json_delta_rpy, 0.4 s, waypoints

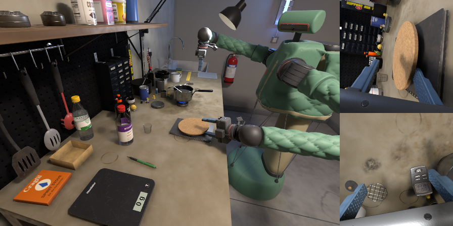R 632 111 219, 0 0 -100, 0 100 0, 110. L 545 626 61, 83 -48 -28, -24 14 -96, 61. Camera 563 1293 506, 20 -84 -50, -97 -25 2

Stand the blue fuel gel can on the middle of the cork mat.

{"right": {"position": {"x": 0.1, "y": -0.1, "z": -0.1}}, "left": {"position": {"x": -23.9, "y": 13.9, "z": 3.9}, "rotation": {"roll": 0.6, "pitch": -0.2, "yaw": -0.5}}}
